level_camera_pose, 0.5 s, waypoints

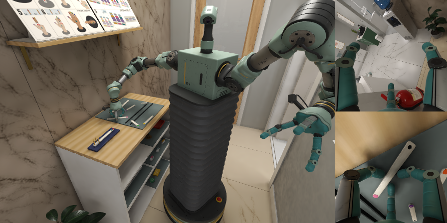R -401 724 1134, -2 100 -1, -17 0 98, 31, tips 0 -24 132, 20 12 133, -20 12 132. L 351 340 381, -78 41 -47, -37 30 88, 142, tips 0 82 147, 71 -41 147, -71 -41 147. Base. Camera 732, -1 51 86, 100 1 0
R400681533498600499483500598031t500500500i500500500m500500500 L588585345422541453463530588142t500500500i500500500m500500500 B500500500

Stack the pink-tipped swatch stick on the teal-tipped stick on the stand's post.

R400681534499600499483500599019t500507500i494496500m506497500
